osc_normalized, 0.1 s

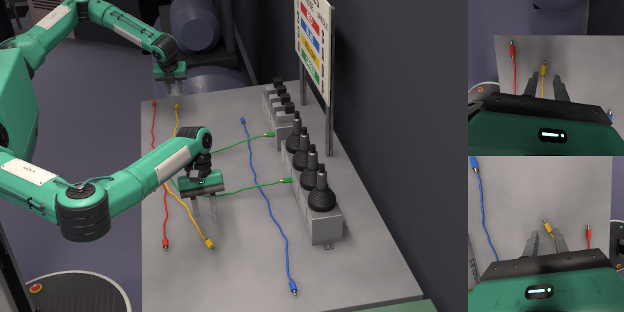R 604 -317 85, 2 -34 -94, -100 -7 0, 32. L 559 430 85, 5 34 -94, 98 -18 -1, 32. Base. Camera 599 -1456 1035, 7 83 -56, 99 -13 -8

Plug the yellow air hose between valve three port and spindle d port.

[-0.002, -0.005, -0.007, 0.000, 0.004, -0.008, 0.43, -0.005, 0.004, -0.002, 0.002, 0.008, 0.008, 0.43, 0.000, 0.000, 0.000]
